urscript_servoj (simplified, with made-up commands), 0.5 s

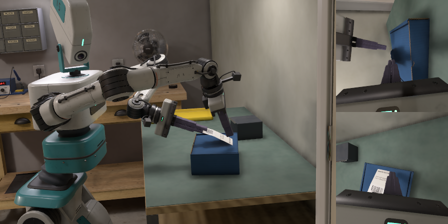R joints 113 26 -108 68 118 -66 39, 628 -99 129, 26 33 -91, 3 -94 -34, 0. L joints 105 2 -109 112 33 -96 27, 537 -44 125, 94 -1 -34, -34 0 -94, 0. Torso joints 275. Base. Camera 625 -1552 548, -14 96 -23, 99 12 -7
right: servoj([1.9677, 0.4536, -1.8936, 1.1925, 2.0592, -1.1555, 0.6753])
right: rq_move(255)
left: servoj([1.8391, 0.0296, -1.9029, 1.9482, 0.5692, -1.6680, 0.4626])
left: rq_move(255)
set_torso([0.275])
set_base([0.000, 0.000, 0.0000])

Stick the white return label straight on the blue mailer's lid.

right: servoj([1.9379, 0.3384, -1.8945, 1.1982, 2.0202, -1.0892, 0.7940])
right: rq_move(252)
left: servoj([1.7896, -0.0034, -1.9638, 1.9553, 0.5219, -1.6913, 0.5297])
set_torso([0.276])
set_base([0.000, 0.000, 0.0003])
